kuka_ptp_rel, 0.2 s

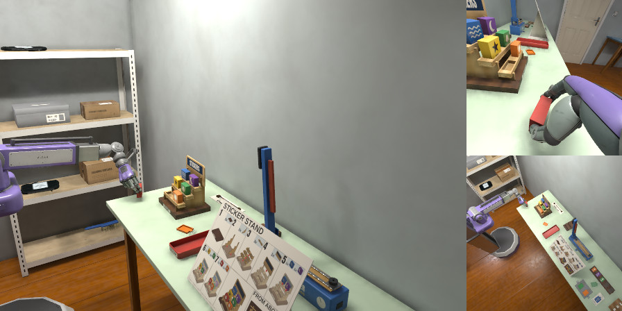R joints -8 82 84 -45 -83 137, 658 -65 63, 43 -18 -88, -39 -92 -1, 51, tips 16 15 122, 23 82 124, 6 79 123, -8 29 70, -16 30 60. Torso joints 616. Base. Camera 47 -1700 797, 56 76 -31, 81 -59 1

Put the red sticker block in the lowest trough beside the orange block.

PTP_REL {A1 2.72, A2 2.19, A3 -0.2, A4 0.10, A5 2.48, A6 -5.73}
GRIP(36.4)
SET_ring({ring_x 0.1, ring_y -0.6, ring_z -2.1})
SET_little({little_x -0.3, little_y 0.1, little_z -0.9})
